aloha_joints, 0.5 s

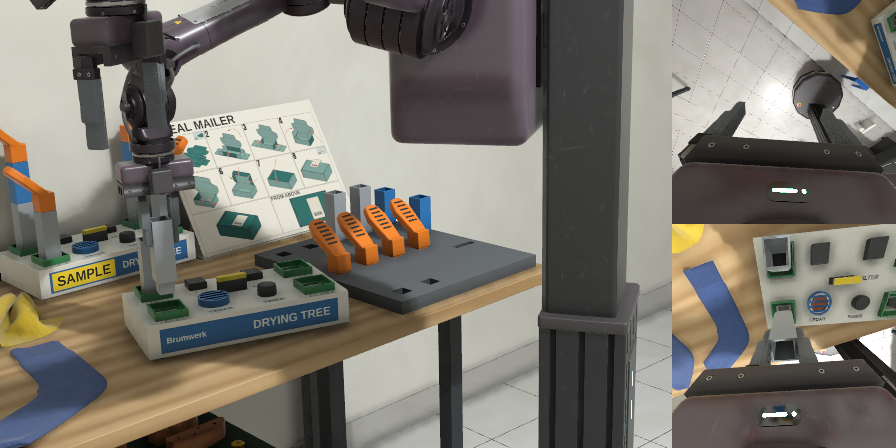R joints 94 2 -114 65 -70 14 20, 543 3 188, 0 0 -100, -71 -70 0, 31. L joints 14 136 -5 126 -70 42 126, 335 388 433, 0 0 -100, 0 -100 0, 110. Torso joints 826. Base. Camera -279 1340 616, 36 -90 -26, -93 -36 -4
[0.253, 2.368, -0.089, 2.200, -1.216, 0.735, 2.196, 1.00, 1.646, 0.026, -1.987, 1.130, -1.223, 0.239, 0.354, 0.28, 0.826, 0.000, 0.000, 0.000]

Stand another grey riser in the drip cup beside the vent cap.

[0.254, 2.368, -0.089, 2.201, -1.217, 0.735, 2.197, 1.00, 1.570, -0.004, -2.021, 1.066, -1.172, 0.209, 0.336, 0.00, 0.826, 0.000, 0.000, 0.000]
